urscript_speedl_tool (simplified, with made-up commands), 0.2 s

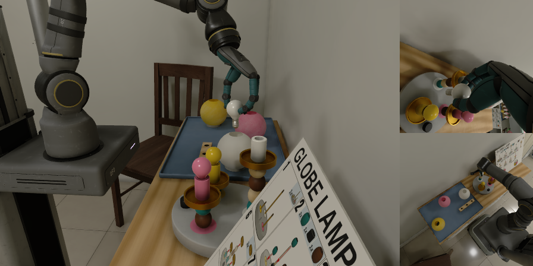R 69 175 574, -23 97 -13, 74 8 -67, 27, tips 13 19 104, 18 59 105, 3 59 105. Base. Camera 410, -1 38 93, 100 3 0

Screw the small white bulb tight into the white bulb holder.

speedl(in_tool([-0.098, 0.149, -0.076, -0.15, -0.03, -0.58]), a=5)
rq_move(215)
set_thumb([0.000, 0.000, 0.000])
set_index([0.000, 0.000, 0.000])
set_middle([0.000, 0.000, 0.000])
set_base([0.000, 0.000, 0.00])
